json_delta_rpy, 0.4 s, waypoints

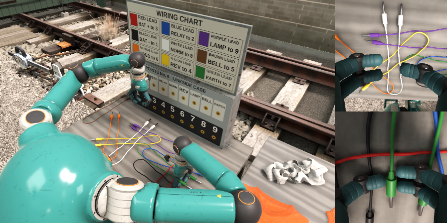R 368 -232 850, 1 -1 -100, 100 9 1, 12, tips 0 -16 129, 12 14 131, -12 14 131. L 504 120 1032, 0 0 -100, 0 -100 0, 21, tips 0 20 129, 12 -19 131, -12 -19 131. Base. Camera -142 -547 1705, 62 48 -62, 62 -79 1

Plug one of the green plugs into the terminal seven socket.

{"right": {"position": {"x": 0.6, "y": -0.6, "z": -1.0}, "rotation": {"roll": 0.2, "pitch": 0.1, "yaw": -0.2}, "grip": 0.05, "thumb": {"thumb_x": 0.0, "thumb_y": 4.7, "thumb_z": -2.9}, "index": {"index_x": 0.0, "index_y": -6.8, "index_z": -2.5}, "middle": {"middle_x": 0.0, "middle_y": -6.0, "middle_z": -2.4}}, "left": {"position": {"x": 0.1, "y": 0.4, "z": 0.8}, "rotation": {"roll": 0.1, "pitch": 0.2, "yaw": 0.0}, "thumb": {"thumb_x": 0.0, "thumb_y": -0.2, "thumb_z": 0.1}, "index": {"index_x": 0.0, "index_y": -0.3, "index_z": 0.1}, "middle": {"middle_x": 0.0, "middle_y": -0.3, "middle_z": 0.1}}, "base": {"forward": -0.7, "left": 0.1, "turn_left": 0.0}}
